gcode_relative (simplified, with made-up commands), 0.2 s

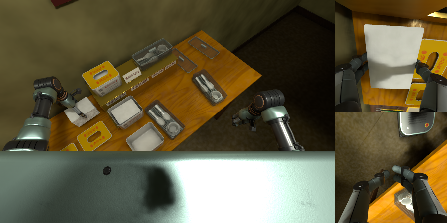R 365 -360 146, -1 0 -100, 8 100 0, 5, tips 0 -11 145, 12 11 147, -12 11 147. L 466 501 91, 0 0 -100, -74 -67 0, 94, tips 0 57 146, 12 -54 147, -12 -53 147. Base. Head 0 65. Camera 114 1 834, 42 0 -91, 0 -100 0

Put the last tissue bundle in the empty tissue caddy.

T1 G91 G1 X0.0 Y0.0 Z0.0 A0.0 B0.0 C0.0 S4.8
T2 G91 G1 X-5.2 Y-5.2 Z38.4 A0.0 B0.0 C-2.7 S77.7
T2 M100 (thumb) 0.0 -2.0 -0.8
T2 M100 (index) 0.0 1.3 -0.1
T2 M100 (middle) 0.0 1.5 -0.8
